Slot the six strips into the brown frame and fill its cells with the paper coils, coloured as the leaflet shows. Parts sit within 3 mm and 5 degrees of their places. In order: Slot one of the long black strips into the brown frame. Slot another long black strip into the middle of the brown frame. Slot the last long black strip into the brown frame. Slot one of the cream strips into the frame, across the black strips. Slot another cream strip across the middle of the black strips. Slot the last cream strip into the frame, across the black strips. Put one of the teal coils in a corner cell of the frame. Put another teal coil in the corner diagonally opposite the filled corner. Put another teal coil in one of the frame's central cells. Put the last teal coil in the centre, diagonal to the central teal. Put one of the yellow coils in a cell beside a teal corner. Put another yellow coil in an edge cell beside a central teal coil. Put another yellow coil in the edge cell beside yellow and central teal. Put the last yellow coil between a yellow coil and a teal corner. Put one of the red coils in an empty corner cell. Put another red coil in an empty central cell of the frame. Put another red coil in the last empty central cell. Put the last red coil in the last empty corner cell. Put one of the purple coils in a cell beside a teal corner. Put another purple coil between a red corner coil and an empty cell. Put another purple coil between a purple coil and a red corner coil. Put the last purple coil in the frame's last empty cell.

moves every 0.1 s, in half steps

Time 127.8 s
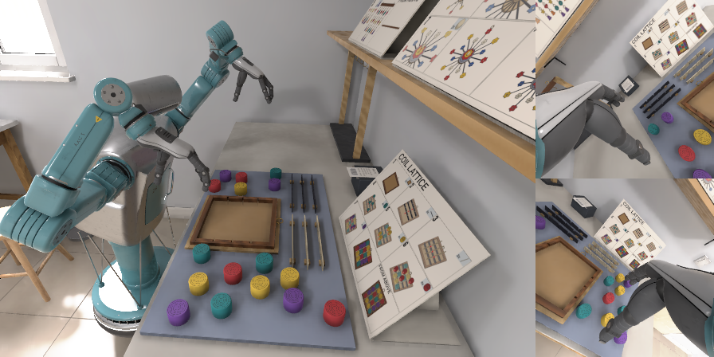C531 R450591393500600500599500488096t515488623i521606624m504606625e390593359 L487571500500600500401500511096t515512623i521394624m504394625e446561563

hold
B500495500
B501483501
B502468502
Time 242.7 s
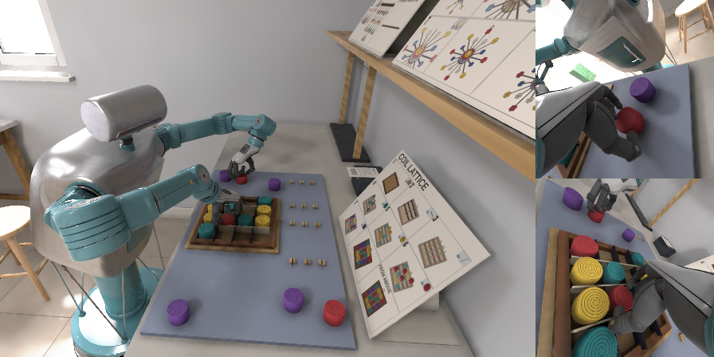C531 R470646428500600501576499565025t517520607i516574608m506545563e426583344 L475647498500600500576500565032t516486609i515420610m506457574e450615561

R500500500t499504499i500496499 L498500500500498500500t501497498i501503498
R500500500500498500500t500501500i500498500 L498500500500496500500t501492497i501508498
Rt500499500i500501500 Lt500497500i500501500
Rt499499500i500502500 Lt500496499i501504499m500500499
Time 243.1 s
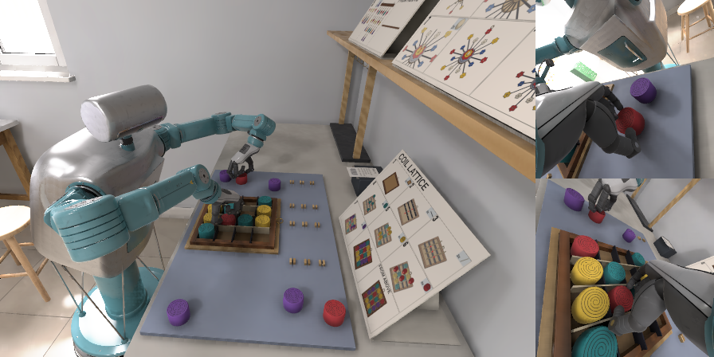C531 R470646428500600501575499566026t517519607i516575608m506545563e426583344 L475647498500600500575500566026t516482607i516424609m506457574e450615562

Rt499498501i500503500 Li501504498m500500497
R502496499t500497501i500503500 Lt501496498
R511474486500506500500t500496502i499504502m500499504e486486497 Lm500500497
R525454471500514500500m500500506 L500496500t500495499m500500497
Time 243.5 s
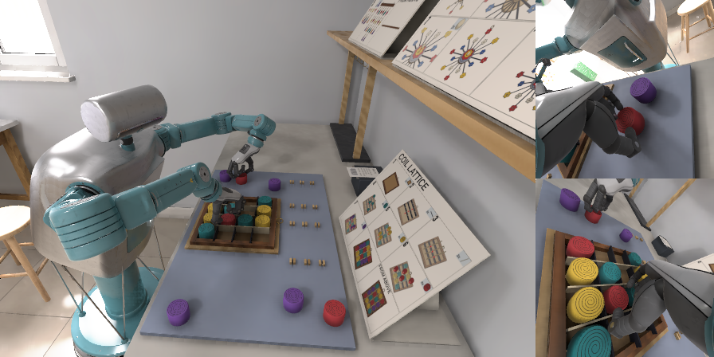C531 R472642426500600501577499564031t516516609i516579609m506544565e425582344 L475647498500600500575500566025t517481607i517426607m506456570e450615562

R545460447500524500500t499498501m500500506 L501470496i500504499m500500497
R564480427500530500500m500500506 L503442486t500494499i500505499m500500497
R573494416500534500500m500499505 L508434459e525464465
R573498414498536500500t500499500e491508488 L510442432m500500497
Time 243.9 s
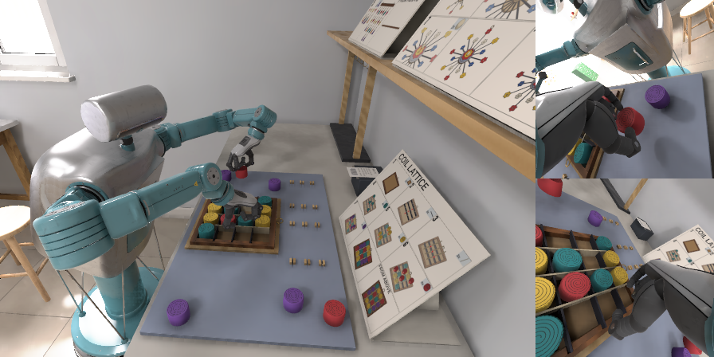C531 R485638411500600501589500545032t515514609i515580610m506543573e421583340 L476636492500600500575500566024t516480607i516425608m506456567e453610558

R573500414498536500500m500500502e494504492 L514464413
R573500414498536500500e500504498 L514486405
R573502414500536500500e504508499 L515500401i501506498m500499498
R573500414500536498500e510508502 L515500399
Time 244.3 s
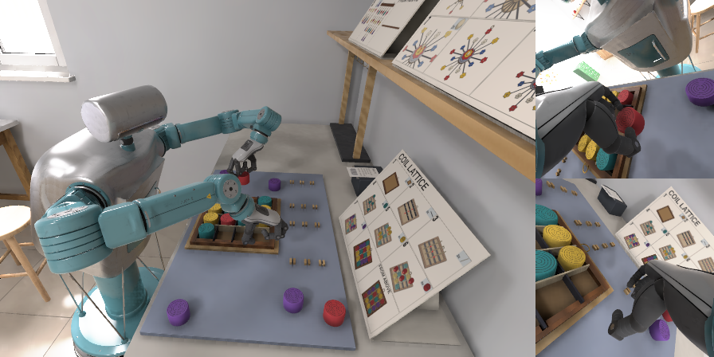C531 R501638393500600501598500521033t516514609i515580610m506544574e421584339 L479633472499600500575500566025t516481607i516425607m506456564e461606542

R573498414499534498500e515506508 L515500399
R573498416498534500500e521504515 L515500399
R573502414498536500500e525506518 L517504399
R573500414499536498500 L516506403
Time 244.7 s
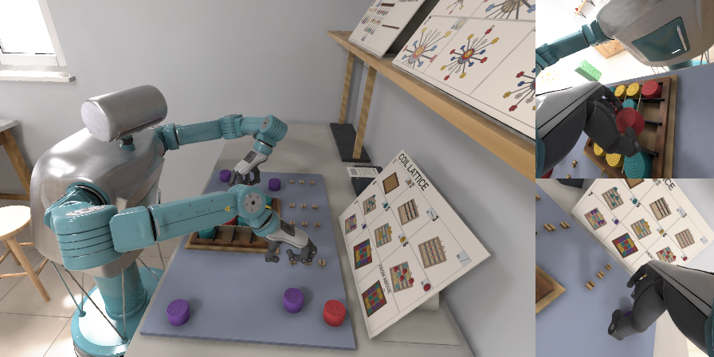C531 R516638375500600500600500495033t516514609i515580610m506544574e426586342 L483633451499600500575500566025t516481607i516426607m506455563e466604523

R573498414499536498500 L512514423
R575500417498536500500 L508522447
R574504419498534500500 L506516473
R570508422499532498500 L502506492
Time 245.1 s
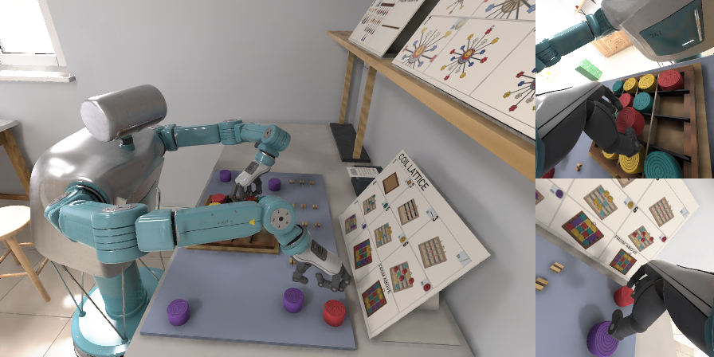C531 R531639357499600500595501470033t516514609i515580610m506544574e435590349 L484636441499600500575500566025t516481607i516426607m506455563e466605510

R553524440499526498500
R532536467499518498500
R516526485499510498500
hold
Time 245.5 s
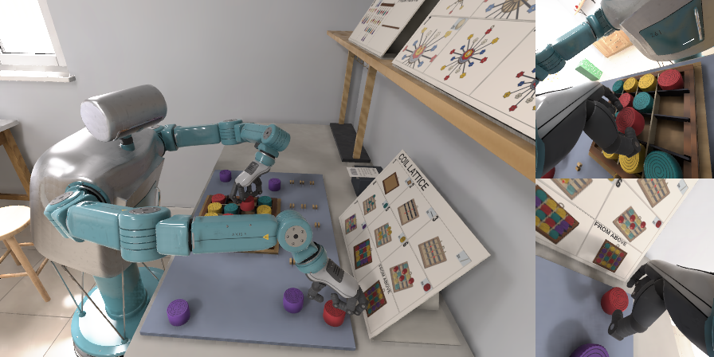C531 R537644350500600500591500459033t516514609i515580610m506544574e442596356 L484637441500600500575500566025t516481607i516426607m506455563e466605510

hold
hold
R502510500 L502510500
R504518501 L502520500
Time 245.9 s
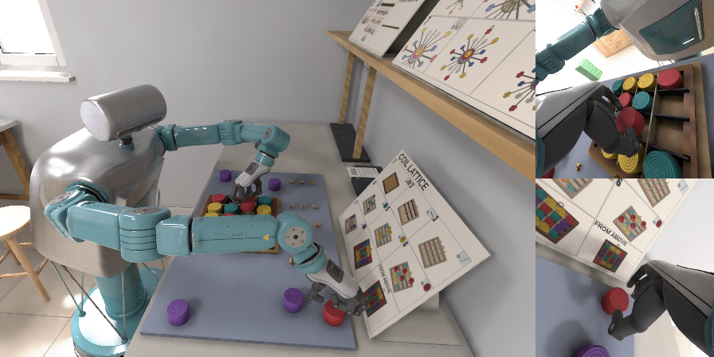C531 R537645350500600500591500459033t516514609i515580610m506544574e442596356 L484638441500600500575500566025t516481607i516426607m506455563e466605511

R504520501 L502528500
R502512500 L500530498
R500506502 L500532498
L500530500
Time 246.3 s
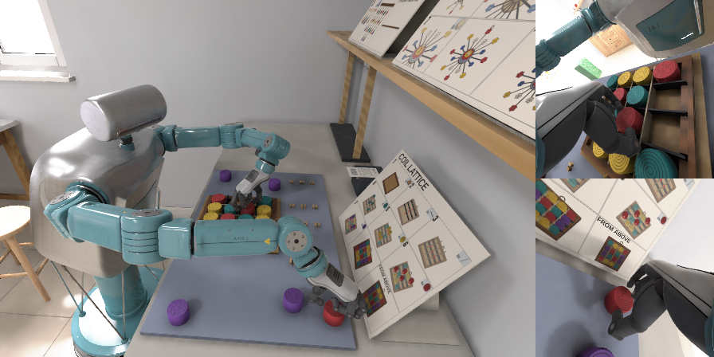C531 R538647350500600500591500459033t516514609i515580610m506544574e442598356 L484644441500600500575500566025t516481607i516426607m506455563e467609511

L500520502
hold
hold
hold
R500502500500498502500t501505497i501494497 L500502500500502500500t500497499i500503500
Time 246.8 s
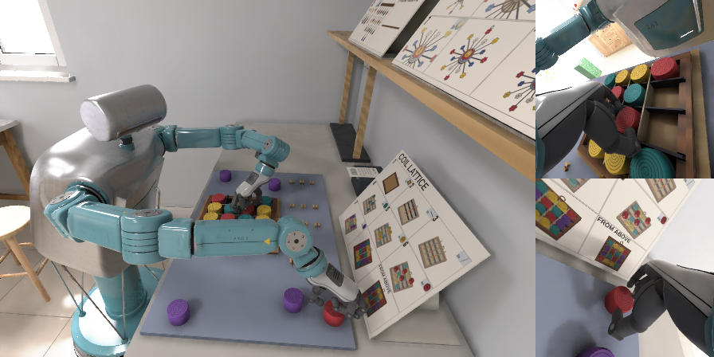C531 R538647350500600500591500459033t516514609i515580610m506544574e442598356 L484646441500600500575500566025t516481607i516426607m506455563e467610512

Rt501510498i501489498 L500502500500504498500t500500499i500501500
R500500500t500502500i500498500 Lt499501500i500499500
Rt500504499i500497499m500500497 L500500500t499502501i500498500
Lt499503501i500497500
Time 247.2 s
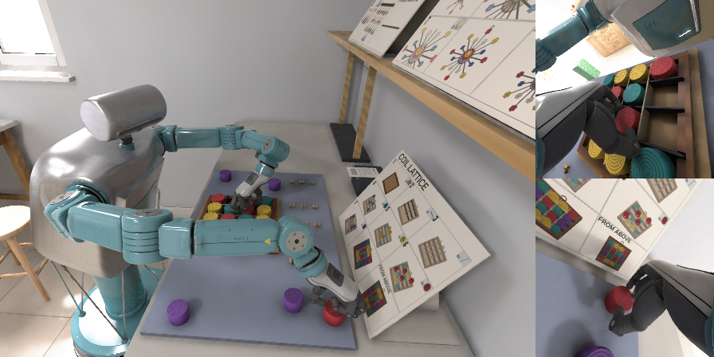C531 R538647350500600500592500460025t516519607i516574608m506544572e442598356 L484646441500600500576500565027t516482607i516424607m506455563e467610511

Rt501504498i501496498m500500497 L502496500t500503502i500497501
Rm500500497 L507474512500498500500t500503502i499497502e498480510
R498494500t500505498i501495498m500500497e498492500 L516454530500494500500m500501503
R495466505t500506499m500500497e497476503 L530460558500490500500m500500506
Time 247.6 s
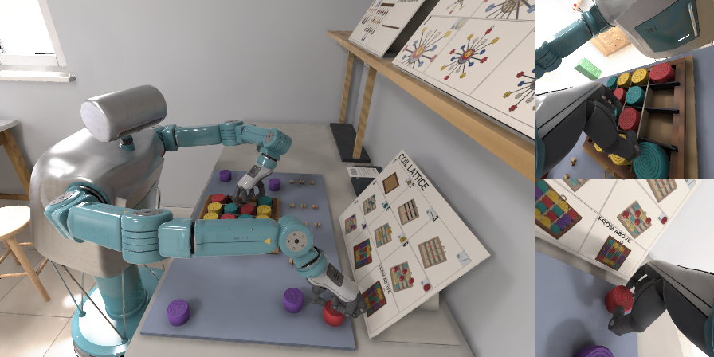C531 R537646350500600500592500460025t517519607i517574608m506544568e442597356 L487640446501600500574499567032t515486609i516421609m506456565e467607513

R490438516i501494498m500500497e491462504 L541478579500486502500i500499501m500501507
R476432542 L547492591500486502500m500500506
R458444564t500506498m500500497 L547498591500486500500m500500505
R444466579 L547500591502486499500
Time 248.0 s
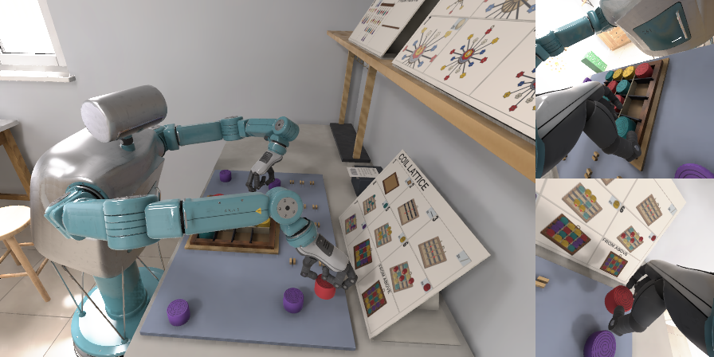C531 R531634360500600499592500460025t517519607i517574607m506544565e438588355 L496638464500600500567500575033t515486609i516420610m506456573e466607525

R440488591 L548500591502484499500e492496543
R439500593501500502500m500501498e477476486 L548504591500486500500e491496537
R439500593 L545510587500486500500e493500531
R439500593 L534526564502488500500e495508523
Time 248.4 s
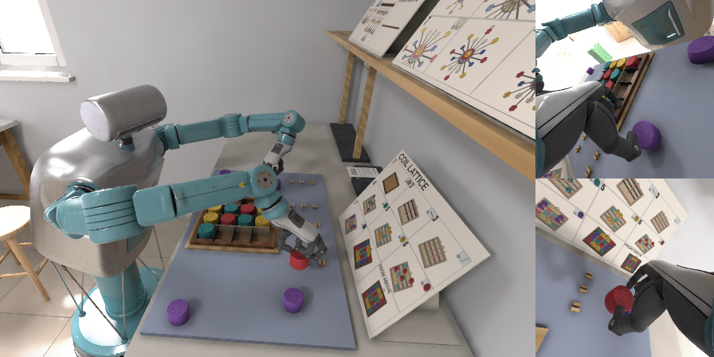C531 R518633379500600500592500460025t517519607i517574607m506545563e432581352 L506640483500600500558500581033t515486609i516420610m506456574e464607533

R439500595 L521534540502492500500
R439500595 L510524519
R439500595 L503510505
R439502595 L500502498500500498500
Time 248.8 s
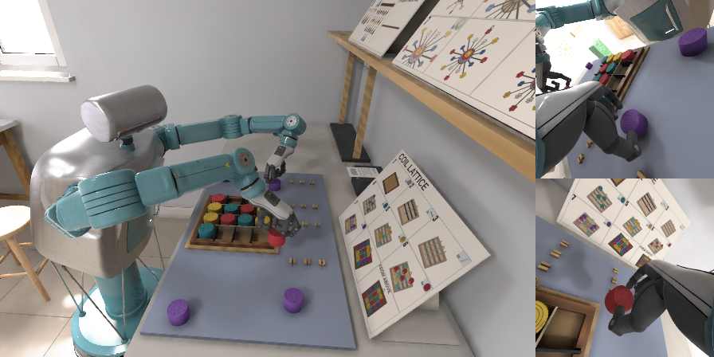C531 R505633399500600500591500460025t517519607i517574607m506545563e432576356 L508644486500600500556500583033t515486609i516420610m506456574e464609535

R440506589e505472538
R452514573502502500500
R465522551
R483518527 L500500500
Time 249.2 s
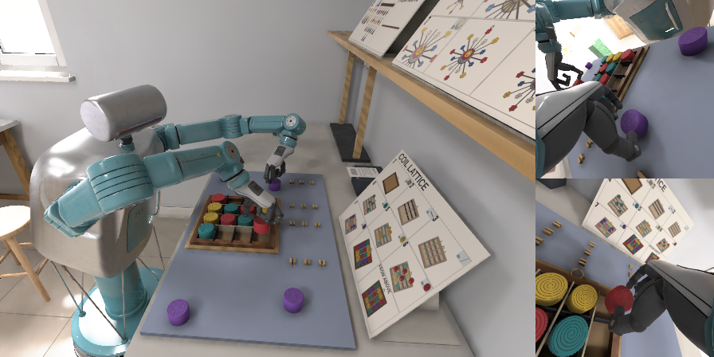C531 R496636413500600500591500459025t517519607i517574607m506545563e433572362 L508644486500600500556499583033t515486609i516420610m506456574e464609535

hold
hold
hold
R499510498 L500508500
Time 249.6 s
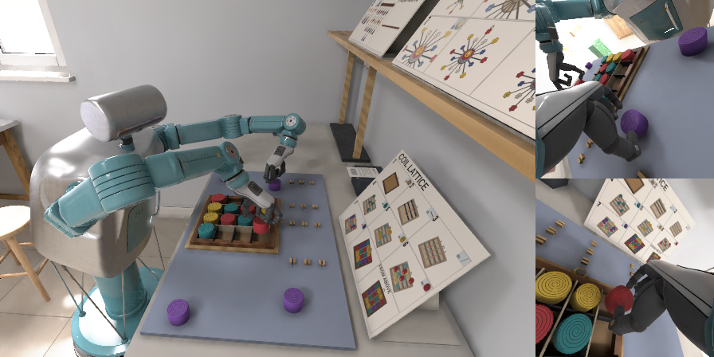C531 R496636413500600500591500459025t517519607i517574607m506545563e434572363 L508644486500600500556499583033t515486609i516420610m506456574e463609535

R499520498 L498516500500500502500
R499530498 L498518500
R500532498 L500514500
R500532500
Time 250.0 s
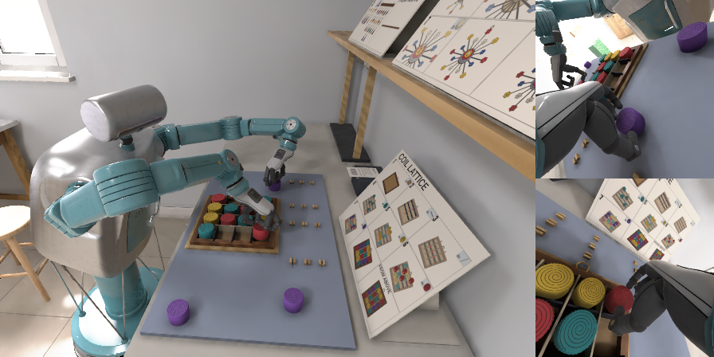C531 R496643413500600500591500459025t517519607i517574607m506545563e435575362 L507647486500600500556500583033t515486609i516420610m506456574e464610536

R500530500
R500520500
hold
hold
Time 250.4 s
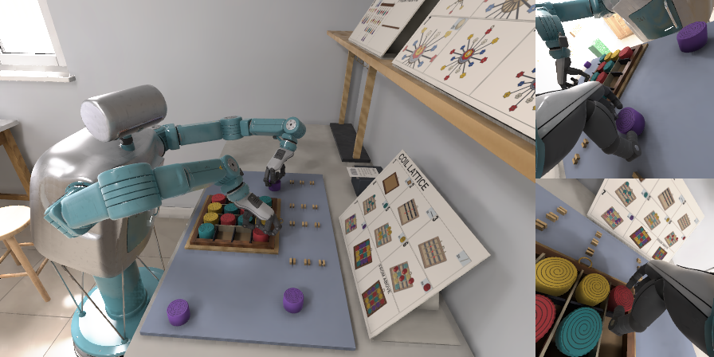C531 R496646413500600500591500459025t517519607i517574607m506545563e436577362 L507647486500600500556500583033t515486609i516420610m506456574e464610536

hold
R500500500500498500500t500503499i500497499 Lt501496497i501506498
Rt501500500i500499500 L500500500500502500500t501490497i501510498
Rt499499500i500501500 Lt500499500i500501499
Rt498498500i500502500 Lt500496499i500503498m500500498
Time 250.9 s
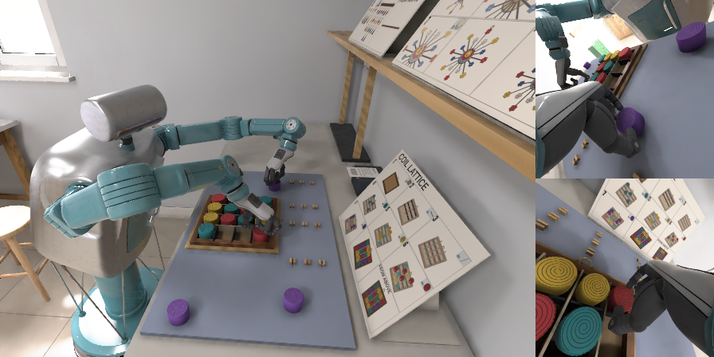C531 R496646413500600500592500460026t517519607i517574608m506545563e436577362 L507647486500600500557500582026t516482607i516425608m506456574e464610535

Rt498497501i500503500 Lm500500497
R500496498t500497502i499504501m500500501 Lm500500497
R505476489t500497502i499504502m500499505 Li500504499m500500497
R510456474m500498507e479484485 L498496500t501496499m500500497
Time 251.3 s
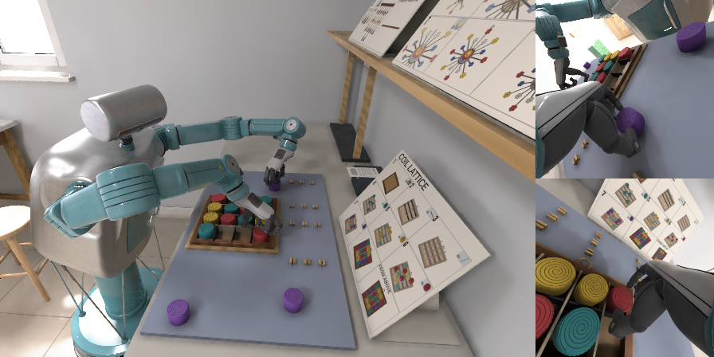C531 R496644412500600500592500460031t516515608i516579609m506544564e435576361 L507647486500600500557500582025t516481607i516426607m506456570e464610535

R519460447m500499507e478502464 L495468495500502500500t501495499i501505499m500500497
R526476422t500499500m500500506e480524446 L491440488500506500500t501494499i501506499m500500497
R532492407 L474432461500512498500
R534498405m500500503 L457444439500516500500t500494498m500500497
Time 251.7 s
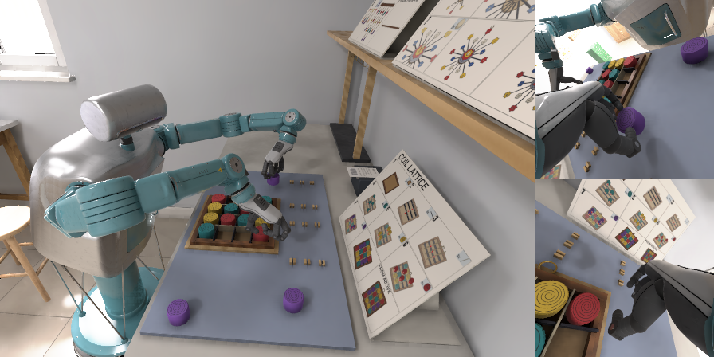C531 R501638397500600501592501460033t516514609i516580609m506543573e431579352 L505637483500600500561500579025t517481607i517426608m506456566e464606533

R534500407498500500500 L446468424500516500500
R534500407 L440488416500516500500
R532500407e482518471 L436500413500518500500m500499498e504498474
R532500407e483516476 L440504416498518501500e506498466
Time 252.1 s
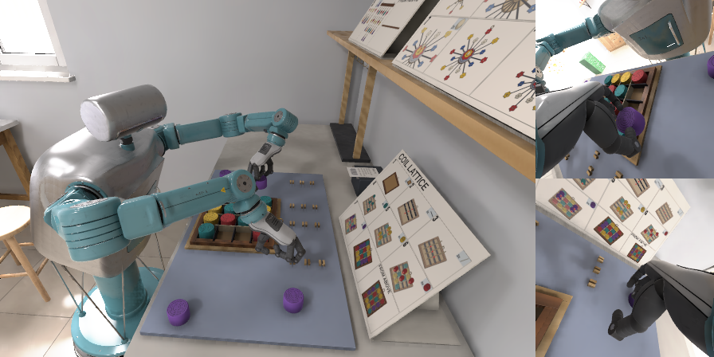C531 R508638378499600500592501460033t516514609i516580609m506543574e427584344 L493633466501600501570499571025t516481607i517426608m506456564e465604528

R532504409e489518479 L452514431498514501500
R530512415 L466522451500510502500
R523524438 L481518475
R515532462
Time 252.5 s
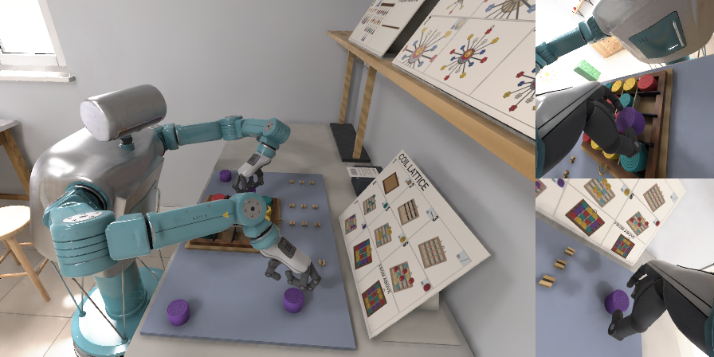C531 R514641361499600500592501460033t516514609i516580609m506543574e425588340 L485637454500600501576500566025t516481607i517426608m506455563e466605522

R506524485 L500500502498500500500
hold
R500500500
hold
hold
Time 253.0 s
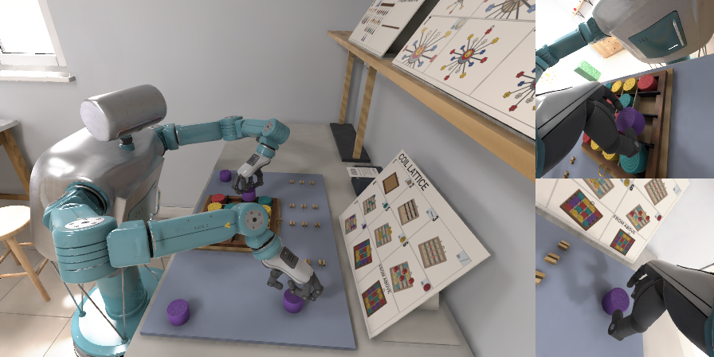C531 R515644358500600500592500460033t516514609i516580609m506543574e425590339 L485637455500600500576500566025t516481607i517426608m506455563e466606523

R502504499 L502508499
R503508497 L504518499
R502510499 L504526499
R500510500 L502532500
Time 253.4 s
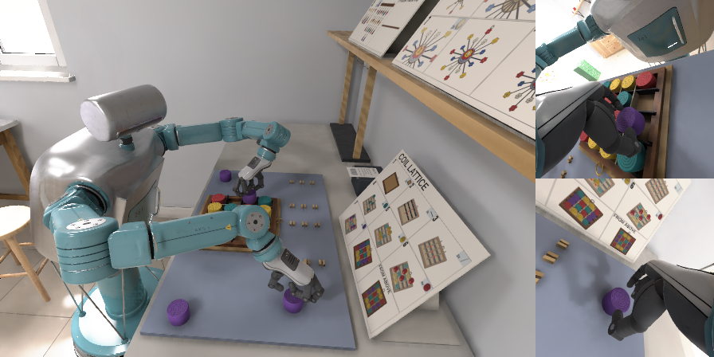C531 R516645358500600500592500460033t516514609i516580609m506543574e425591339 L485640454500600500576500566025t516481607i517426608m506455563e466607523

R500512500 L500534500
R500512500 L500530500
L500518500
L500506500
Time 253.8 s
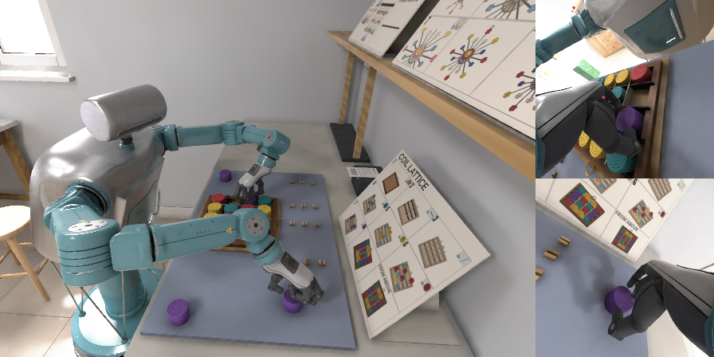C531 R516647358500600500592500460033t516514609i516580609m506543574e426592339 L485646454500600500575500566025t516481607i517426608m506455563e466611523

hold
hold
R500502500500502498500t500503498i500497498 L500502500500502500500t500496499i501505498
R500502500500504498500t501509497i501491498 Lt500499500i500502500
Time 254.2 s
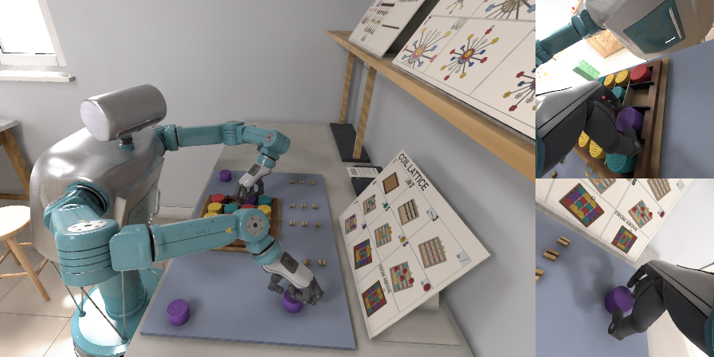C531 R516647358500600500591500459030t516515608i516578608m506543574e426592339 L485646454500600500576500565025t516481607i517426608m506455563e466611523

Rt500502500i500499500 Lt500501500i500499500
R500500500t501504499i501496499m500500498 Li500498500
Rt500503499m500500497 Lt499502500i500497500
Rt501504498i501496498m500500497 L498496501t499503501i500497500
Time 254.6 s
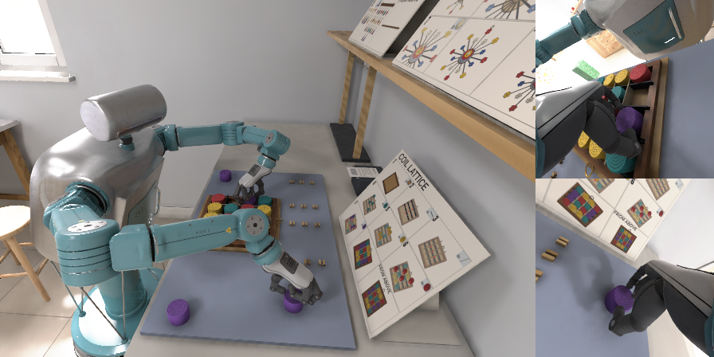C531 R516647358501600500591500458024t516519607i517574608m506543572e426592339 L485646454500600500576500565028t516483607i517424608m506455563e466611523

Rt500504499m500500497 L491474514t499504503i499496501
R500494502i500496499m500500497 L482452535t500503502i499497502m500501503
R496466507500502500500t500505499i500495499m500500497 L467458562i499498502m500501506e486480569
R490436516500506500500m500500497e495468511 L454480584m500500506e476492593
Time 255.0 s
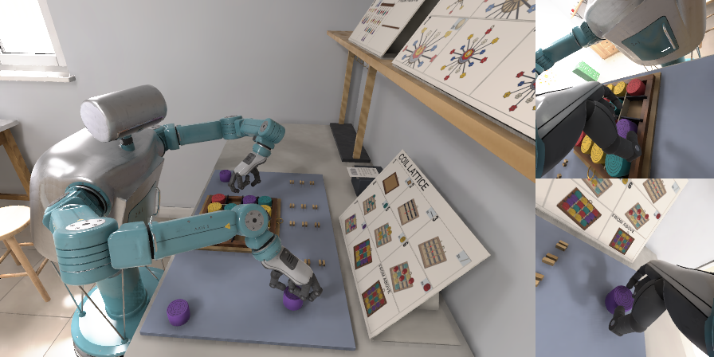C531 R515643359501600500590500457024t516519607i516574607m506543568e425591339 L480639464501600500576500565033t516486609i515420610m506456567e465608531

R473432543500512500500e494456517 L447494596m500500506e468504603
R459444569500518500500t501506499i501494499m500500497 L444498598m500500505e460510600
R449470587500520502500 L446502598m500501504e453510596
R445488594500520502500e515482524 L446502598501500502500e446508592
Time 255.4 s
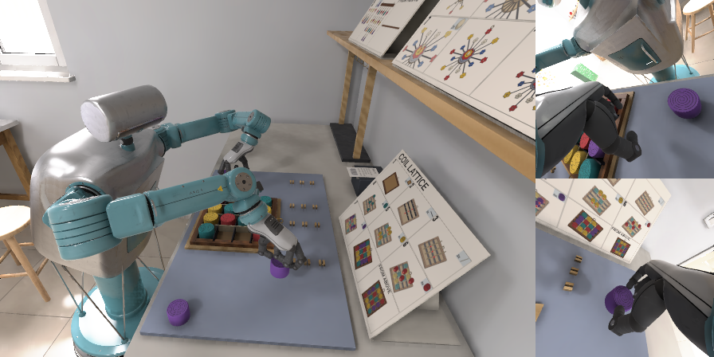C531 R506633374501600500584499446024t517519607i517574608m506543565e424582343 L469638484501600500576500565033t516486609i515420610m506457573e456609552

R444498598500520502500i501494498m500501498e522490528 L446504598e438510588
R444502598500520502500e526482539 L448508592m500500501e434510579
R442502599500520500500e527472551 L461524571
R442502599500520500500e526468557 L475536545
